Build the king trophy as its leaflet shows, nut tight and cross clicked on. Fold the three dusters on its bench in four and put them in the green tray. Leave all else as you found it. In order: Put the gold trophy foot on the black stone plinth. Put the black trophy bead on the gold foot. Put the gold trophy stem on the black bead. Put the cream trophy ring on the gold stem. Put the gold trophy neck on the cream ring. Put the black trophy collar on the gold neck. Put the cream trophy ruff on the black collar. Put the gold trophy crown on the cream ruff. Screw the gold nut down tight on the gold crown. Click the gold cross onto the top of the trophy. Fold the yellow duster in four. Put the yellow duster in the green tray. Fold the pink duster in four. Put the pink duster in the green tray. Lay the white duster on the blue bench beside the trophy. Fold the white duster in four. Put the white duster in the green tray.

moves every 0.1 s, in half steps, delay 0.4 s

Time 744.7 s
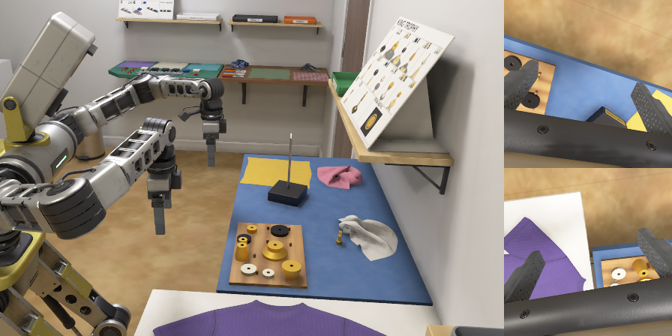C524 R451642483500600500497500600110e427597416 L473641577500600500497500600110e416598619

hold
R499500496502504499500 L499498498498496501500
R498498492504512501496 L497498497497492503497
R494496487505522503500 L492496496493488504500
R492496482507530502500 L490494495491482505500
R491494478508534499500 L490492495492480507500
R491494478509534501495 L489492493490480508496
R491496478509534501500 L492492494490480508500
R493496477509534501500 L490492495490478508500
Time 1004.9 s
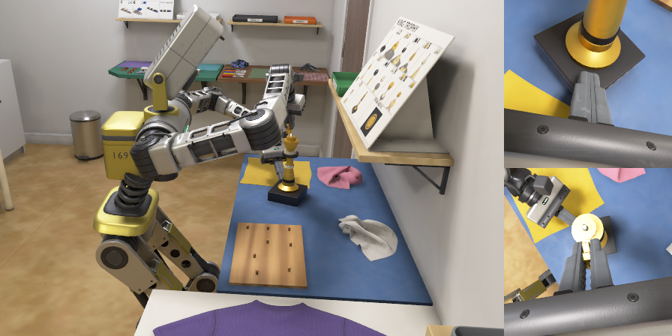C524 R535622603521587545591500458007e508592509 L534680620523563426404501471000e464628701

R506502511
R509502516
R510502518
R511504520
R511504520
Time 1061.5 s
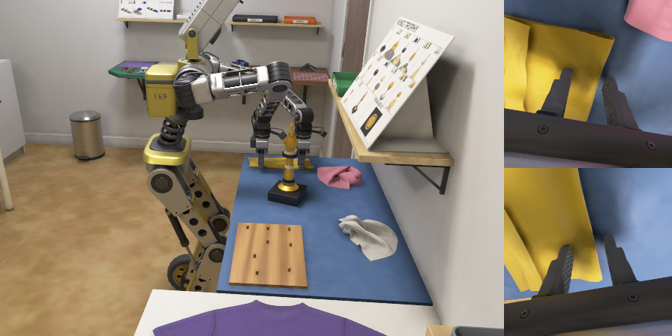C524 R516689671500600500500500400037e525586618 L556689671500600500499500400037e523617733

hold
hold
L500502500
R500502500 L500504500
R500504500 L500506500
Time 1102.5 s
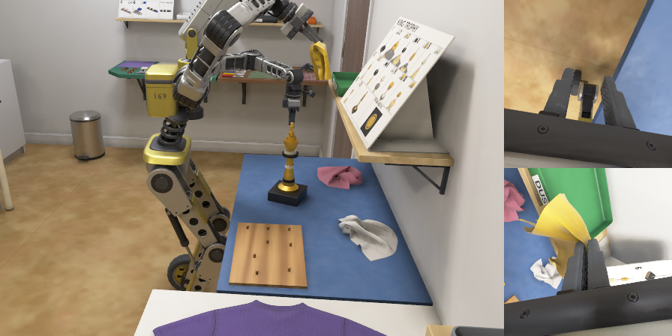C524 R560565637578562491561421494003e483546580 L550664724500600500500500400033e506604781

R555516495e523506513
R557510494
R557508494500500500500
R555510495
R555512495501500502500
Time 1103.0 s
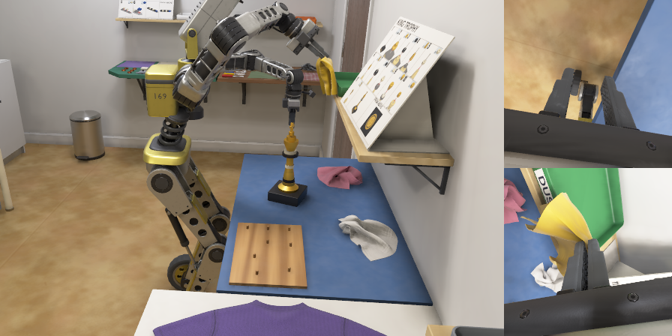C524 R571574636578562491562421494003e488549581 L550664724500600500500500400033e506604781

R555514495501500502500
R554516493501500502500
R554516493501500502500
R553520493501500504500
R553522495501500504500
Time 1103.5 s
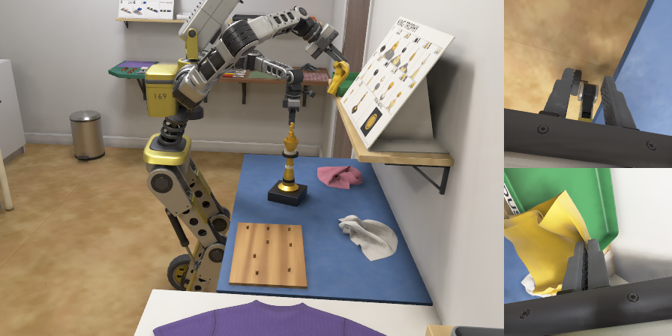C524 R587577634577563491563423493003e497552586 L550664724500600500500500400033e506604781

R553524495501500504500
R551526494499500504500
R551526494499500504500
R549524495501500504500
R545522496501500504500
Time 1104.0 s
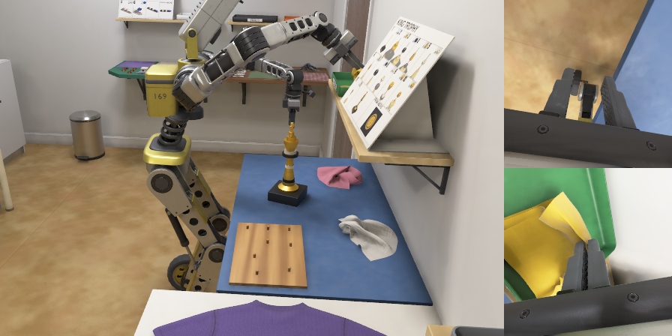C524 R600582632575566492566425493003e505557592 L550664724500600500500500400033e506604781

R539520496
R530516496501500502500
R520512498501500502500
R510506499
hold
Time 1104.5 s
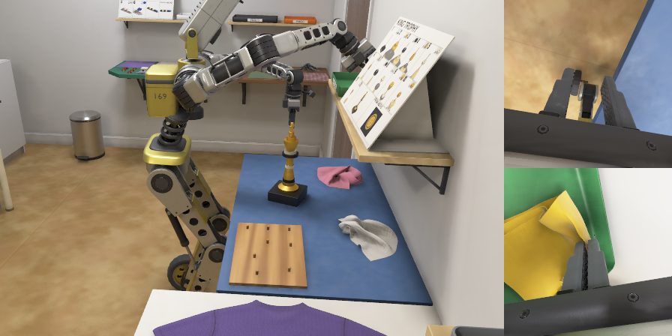C524 R613589631571570492569428492003e513564600 L550664724500600500500500400033e506604781

hold
hold
hold
R502498499
hold
R500498500
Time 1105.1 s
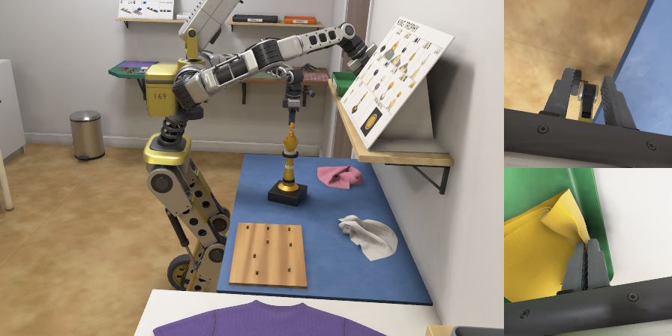C524 R617591631571570492570429492003e515566602 L550664724500600500500500400033e506604781

hold
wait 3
R494488502
R484472503
R475458506499500498500e479470494
R468450506499500496500
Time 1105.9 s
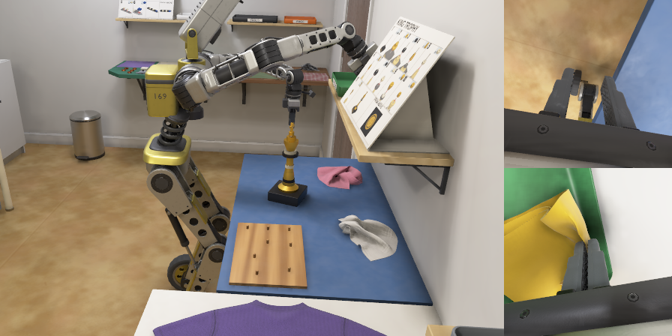C524 R617590630571570492570429492003e515566602 L550664724500600500500500400033e506604781

R466444507499500496500
R466446507501500496500
R465448509501500496500
R463450508
R458452507499500498500
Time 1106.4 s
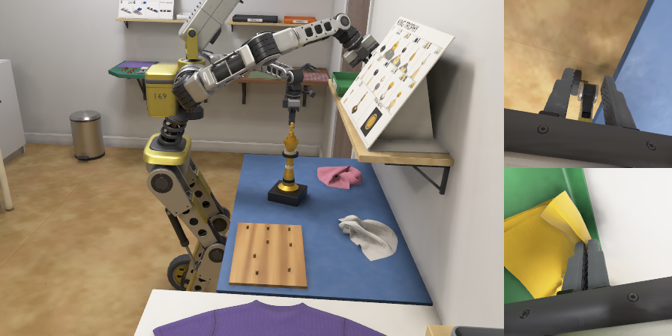C524 R611581632572569492568427493003e510559601 L550664724500600500500500400033e506604781

R456454508499500496500
R452456509
R452458509499500498500
R450460508
R448464508499500498500
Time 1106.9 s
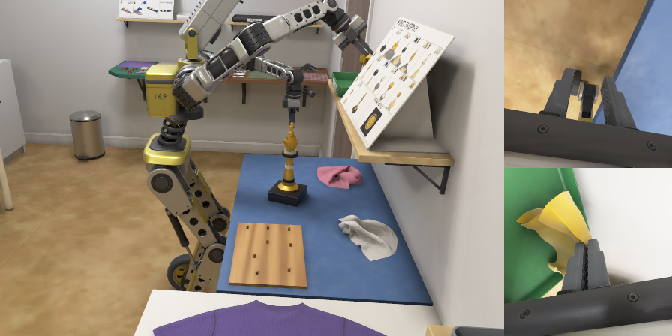C524 R599565634575566492566425493003e503552597 L550664724500600500500500400033e506604781

R446474509
R442486508499500498500
R439496507501500497500
R437504506501500497500e462488473
R437510506499500498500
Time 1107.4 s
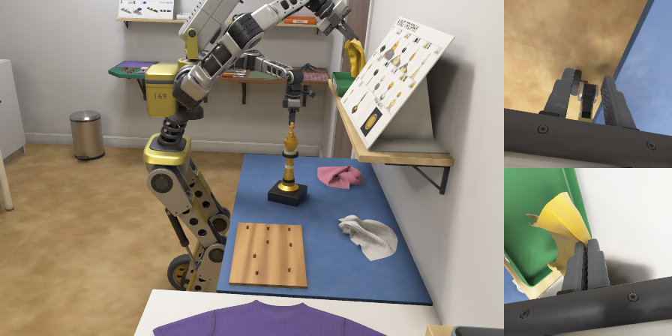C524 R587556636576564492564424493003e496546594 L550664724500600500500500400033e506604781

R439512507499500498500
R443520506499500498500
R451530505
R470544504
R492556501500500500500
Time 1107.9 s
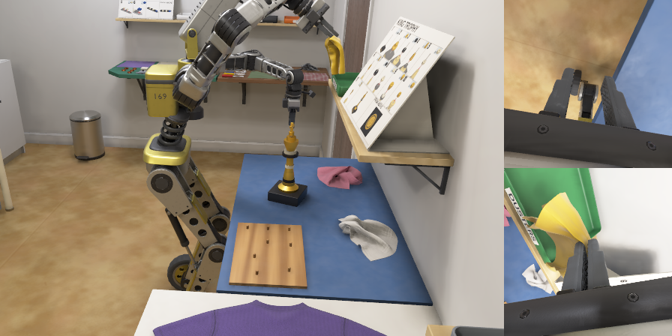C524 R570556638578562492562422493003e486544586 L550664724500600500500500400033e506604781

R516560499
R533552498
R547536495e521510506
R557522494e525508511
R561514493e530510514
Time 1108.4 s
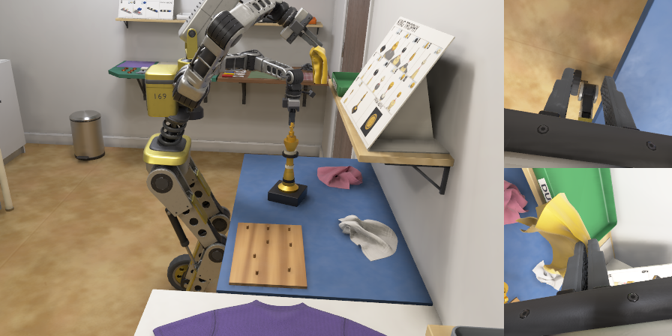C524 R562569639578561491561421493003e485547581 L550664724500600500500500400033e506604781

R563514492501500502500e530512515
R561516493501500504500e531512519
R559518493500500506500
R559520493501500508500
R559524493501500510500
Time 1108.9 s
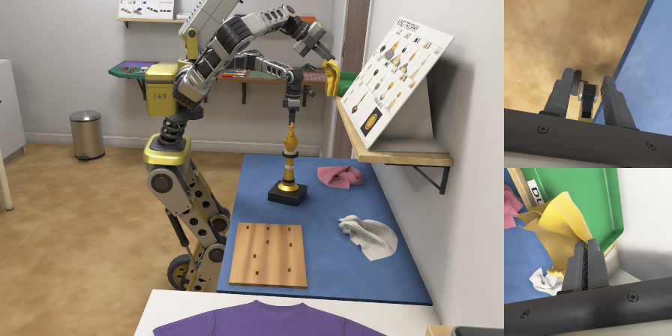C524 R576575637578562491562422493003e492549584 L550664724500600500500500400033e506604781

R557528494501500510500
R555530495501500510500
R553532495502500512500
R551534494502498514500
R543534497502498514500
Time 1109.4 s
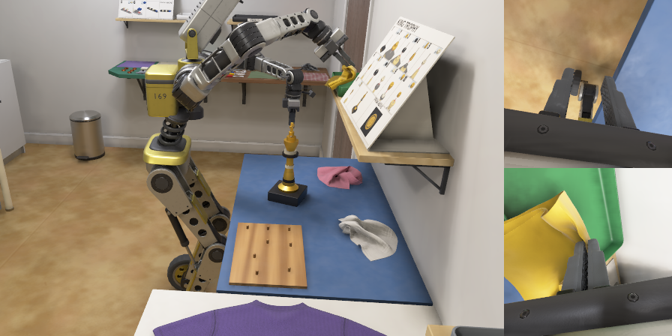C524 R594582635572569492569428492003e502554591 L550664724500600500500500400033e506604781

R537530496502500514500
R528524497500502513500
R520518498501500508500
R510510499
R504502499500500500500
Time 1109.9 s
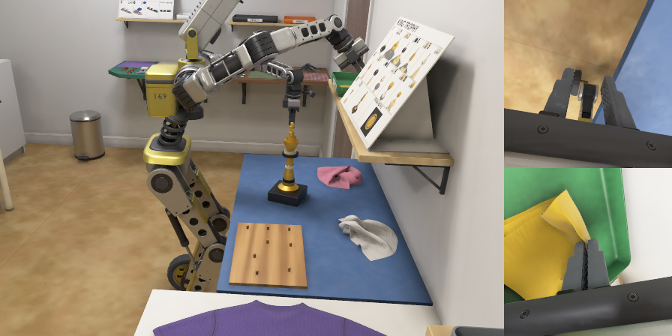C524 R606590634563578494577437492003e512562601 L550664724500600500500500400033e506604781

hold
hold
hold
hold
R507500502501500502500
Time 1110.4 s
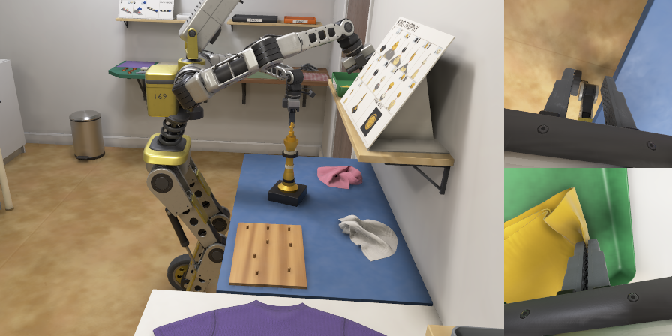C524 R610593634559581494580441491003e515564604 L550664724500600500500500400033e506604781

R514502504499500504500
R516504505
R515500506500500500510
R511498503
R509498501500500500519
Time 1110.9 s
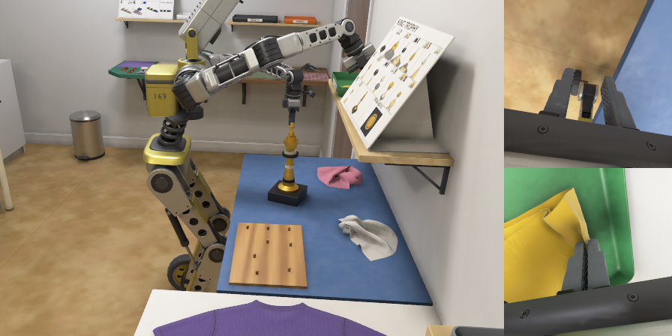C524 R612594634557582494581443491003e516565607 L550664724500600500500500400033e506604781

R508498499
R510496499500500500503
R512496498
R515496499
R516492499499500498500
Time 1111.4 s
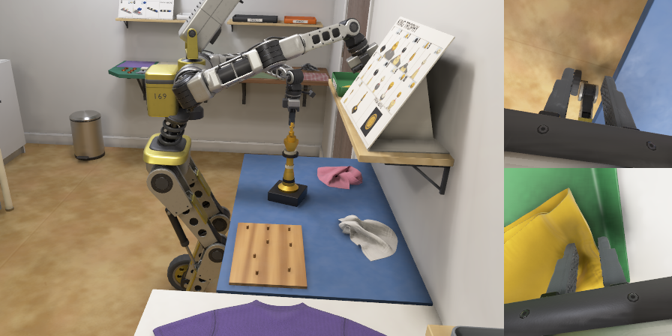C524 R614594635557582494581443491025e518567612 L550664724500600500500500400033e506604781

R515484499501500496500
R510476499499500492500
R504468499499500490505
R489454499499500492500
R477442501499500492500
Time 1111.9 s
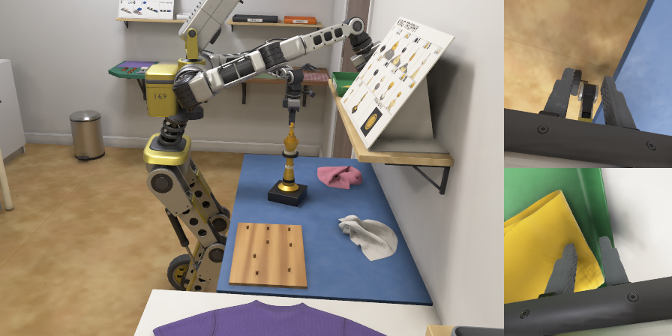C524 R618591635559581494580441491028e520570621 L550664724500600500500500400033e506604781

R463434504499500490500
R453434505499500492500
R445440505499500496500
R439448507
R439458507500500500500
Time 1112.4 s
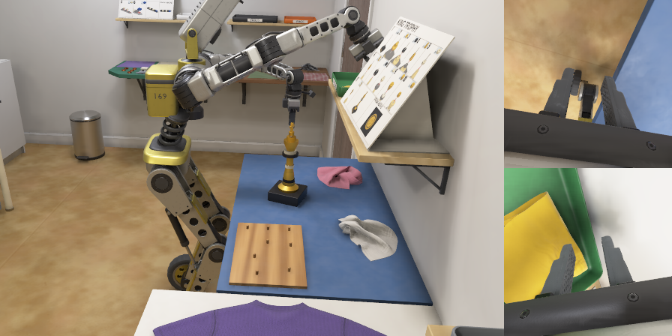C524 R614578635565576493575435492033e515562614 L550664724500600500500500400033e506604781

R447470505e466468473
R467484502
hold
hold
R503502501
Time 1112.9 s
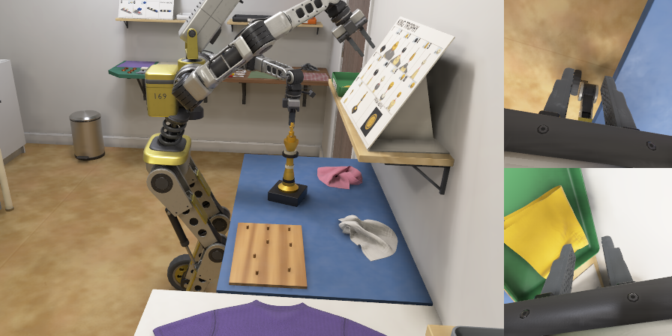C524 R598565636567574493574433492033e506551604 L550664724500600500500500400033e506604781

hold
hold
hold
R501502502
hold
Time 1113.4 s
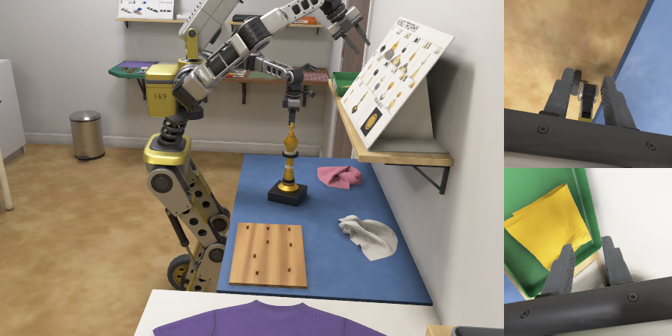C524 R597564637567574493574433492033e505551604 L550664724500600500500500400033e506604781

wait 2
L510504480499506496500
L520510458498514492500
L530516438497522490500
L537518425494528489500e535508451
L539520418494528487500e533506447
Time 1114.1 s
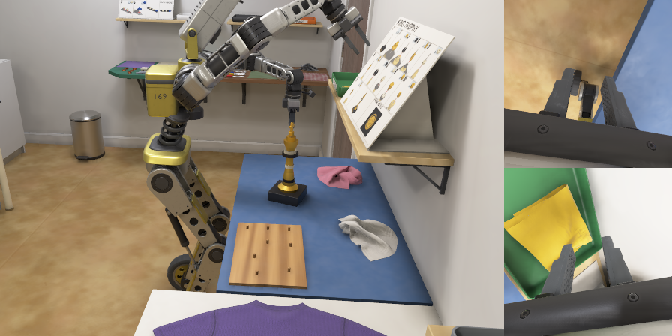C524 R597564637567574493574433492033e505551604 L552664721502600499496499400033e507604780

L538520416495528485500
L538520416495530485500
L538520416494530487500
L538520416494528487500
L538520416493528485500
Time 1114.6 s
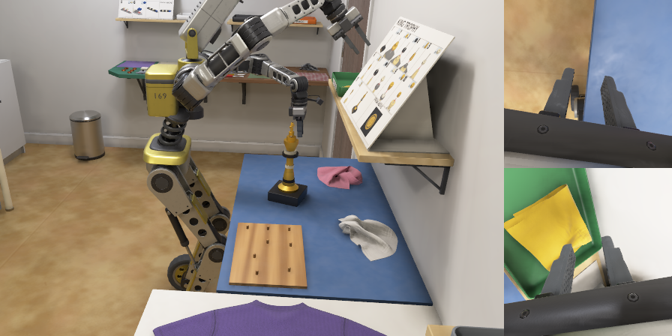C524 R597564637567574493574433492033e505550603 L561669700512599493471497404033e516607766

L538520416495530485500
L538518416496528487500
L534516424494526487500
L530514436494522489500
L524512450497518490500
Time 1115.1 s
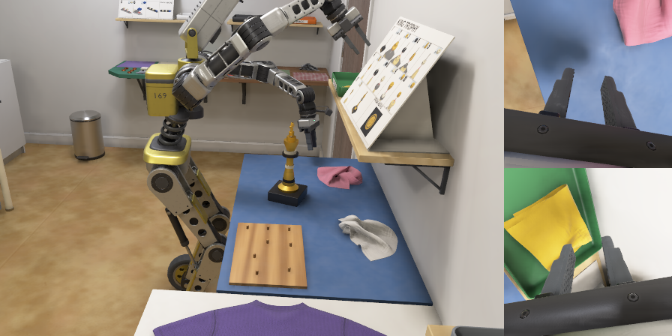C524 R597565637567574493574433492033e505550603 L571674680520597485448497415033e522611748

L517508463498512492500
L508504480497506497500
L503500495
hold
hold
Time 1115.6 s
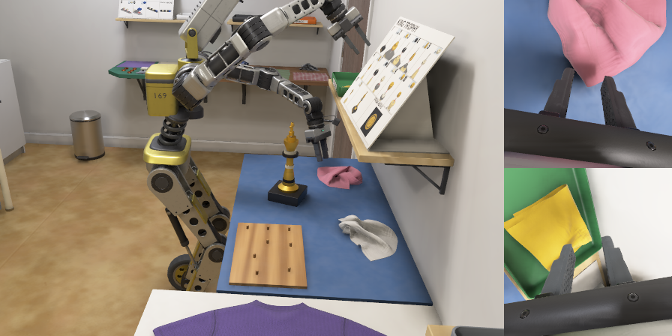C524 R597565637567574493574433492033e505550603 L578678663525594477432500426033e523615734

L502506499
L503512497
L503516495
L503518495
L503522495
L504522494
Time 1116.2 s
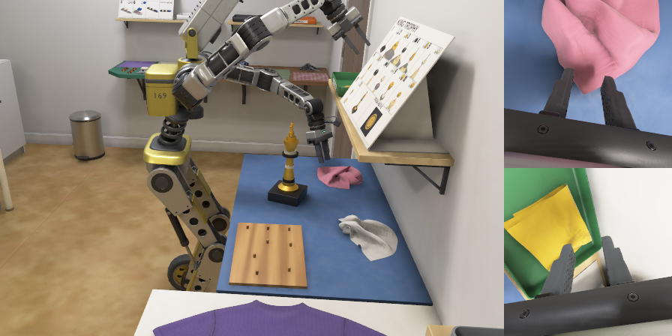C524 R597565637567574493574433492033e505550603 L579679662525594476432500427033e523616732

L504522492
L503520495
L503518495
L503516495
L503514497
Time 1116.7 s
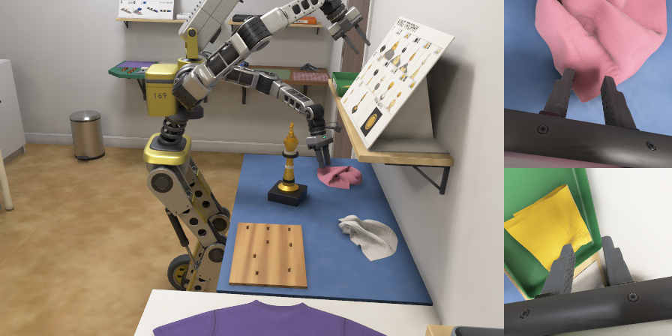C524 R597565637567574493574433492033e505550603 L580684661524594476432499427033e522619729

L501510497
hold
hold
L500500500500500500497
L502500499500500500496
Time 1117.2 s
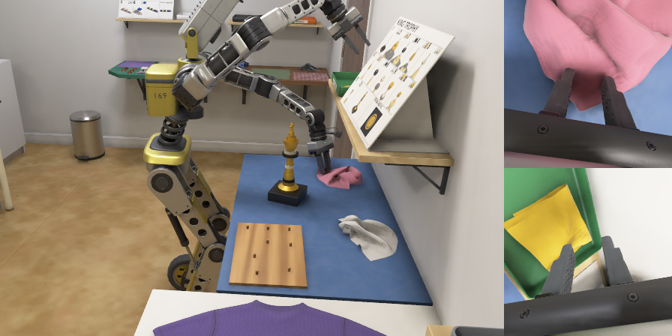C524 R597565637567574493574433492033e505550603 L580689660525594476432499427033e521621726

hold
L500500500500500500503
hold
hold
hold
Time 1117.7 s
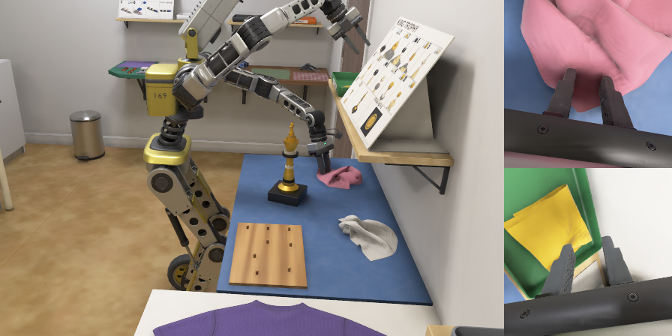C524 R597565637567574493574433492033e505550603 L580689659525594476432500427029e521621726

hold
L500504500
L500506500
L500506500
R500500500 L500508500
hold
L498506501500500500495
hold
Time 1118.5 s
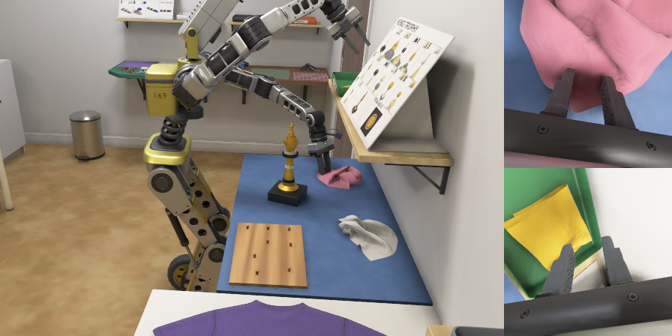C524 R597564637567574493574433492033e505550603 L580689659525594476432500427032e521621726

hold
hold
L500506500500500500496
hold
hold
hold
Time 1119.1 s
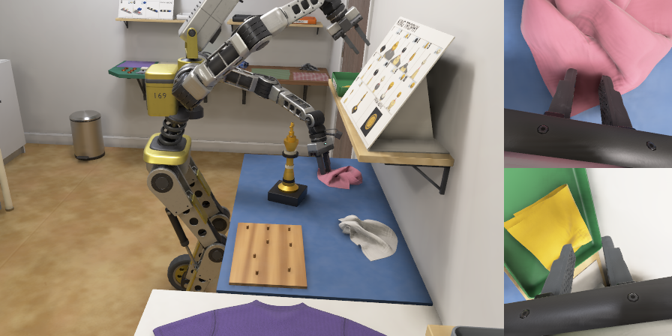C524 R597564637567574493574433492033e505550603 L580689659525594476432500427027e521621726

L498506501501500502496
hold
hold
hold
L501506502502500499495
hold
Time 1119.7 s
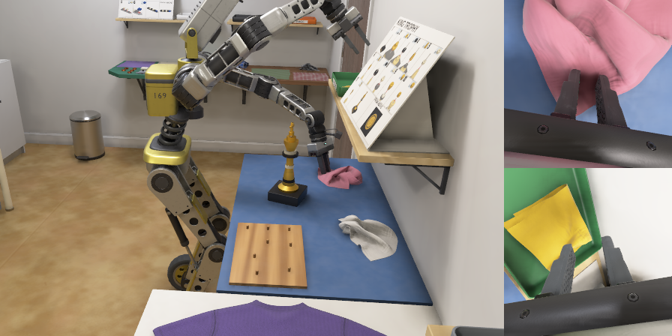C524 R597564637567574493574433492033e505550603 L580689659525594476432500427020e521621726

hold
hold
L498506501500500500496
hold
hold
L501508502501500502500
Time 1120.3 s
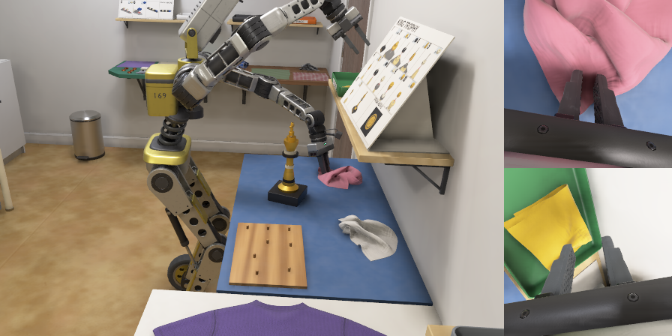C524 R597564637567574493574433492033e505550603 L580689659525594477432500427015e521621726

L501506502501500502497
hold
L498506501
hold
L498508501500500500497
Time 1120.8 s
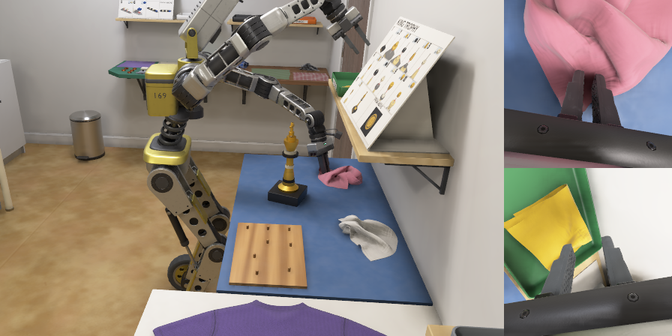C524 R597564637567574493574433492033e505550603 L581689659525594476432500427007e521621726

hold
L499506503501500502505
hold
L500506500502500499495
hold
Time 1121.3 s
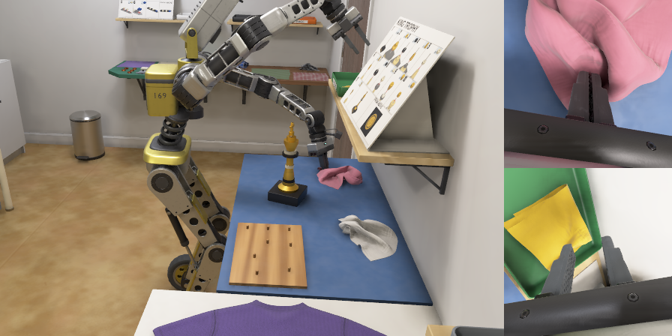C524 R597564637567574493574433492033e505550603 L580689659525594476432500427002e521621726

hold
hold
hold
hold
hold
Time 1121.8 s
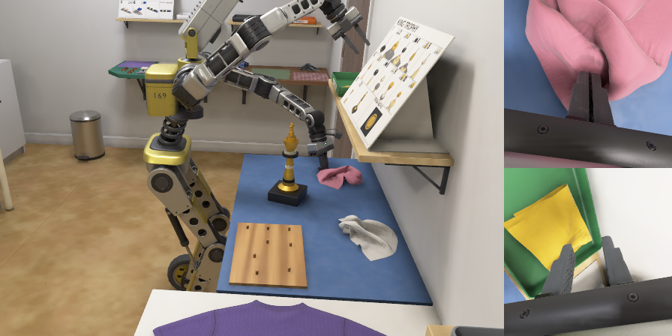C524 R597564637567574493574433492033e505550603 L580689659526594477432500427002e521621726

hold
L499500503
L495490504
L492478507
L487472511
L482478516
L479484519
L478488518
L480490515
L485492511
